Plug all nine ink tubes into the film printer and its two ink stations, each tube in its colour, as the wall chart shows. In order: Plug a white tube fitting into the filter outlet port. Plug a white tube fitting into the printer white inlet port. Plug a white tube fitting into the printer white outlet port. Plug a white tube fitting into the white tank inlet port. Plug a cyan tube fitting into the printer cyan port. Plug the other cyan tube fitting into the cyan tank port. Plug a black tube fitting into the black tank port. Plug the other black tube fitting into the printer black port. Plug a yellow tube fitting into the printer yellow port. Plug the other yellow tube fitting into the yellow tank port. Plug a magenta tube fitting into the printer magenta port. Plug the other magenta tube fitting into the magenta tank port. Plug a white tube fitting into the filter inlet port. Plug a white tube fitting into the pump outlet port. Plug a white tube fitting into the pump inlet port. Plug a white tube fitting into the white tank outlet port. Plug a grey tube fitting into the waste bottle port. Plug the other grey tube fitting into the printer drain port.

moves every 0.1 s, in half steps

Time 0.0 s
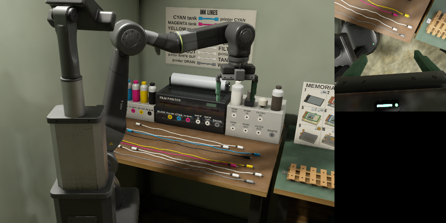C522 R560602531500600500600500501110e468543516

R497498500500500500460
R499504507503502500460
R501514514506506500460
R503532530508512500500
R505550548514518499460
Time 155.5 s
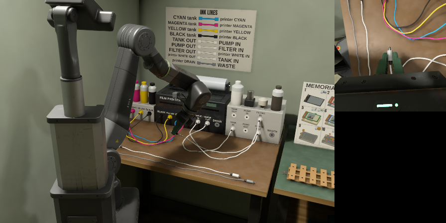C522 R510661591457586526552500585011e474550538

R580498516501538499500
R580498513501538499500
R580500513499538499500
R581500514499538499500
R580500516501538499500
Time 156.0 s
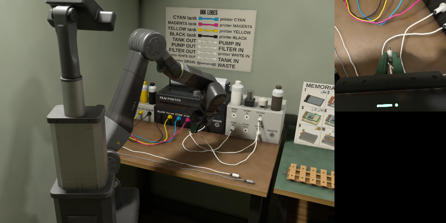C522 R532661595469587539579501562011e483554539

R581498514501536499500
R581498514501536499500
R583498513500538500500
R583498513500538500500
R583498513500538497500
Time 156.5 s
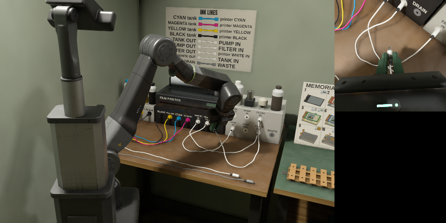C522 R552661599482587547594501534011e492559540

R583498513500538497500
R580500513501538499500
R581500511501536499500
R578500512500536500500
R574504513500538500500
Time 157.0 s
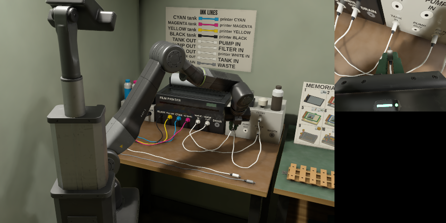C522 R575661602499587550600501500011e500565543

R560516517500538497500
R545530519500538497500
R527542524501536499500
R517546526500530500500
R510534528499520499500
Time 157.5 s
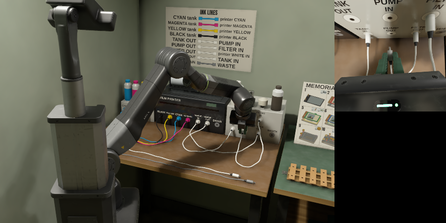C522 R589670608517587547593501465011e504572549

R508514526500510497500
R504502514
R500500503
hold
hold
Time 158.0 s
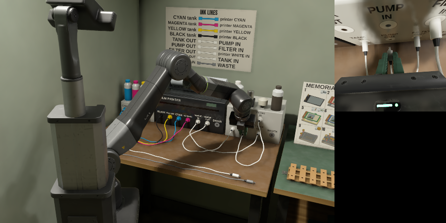C522 R590672612520587546592500460011e505574552

R505494507
R511494515499500501500
R511496518
R509498517
R505498515
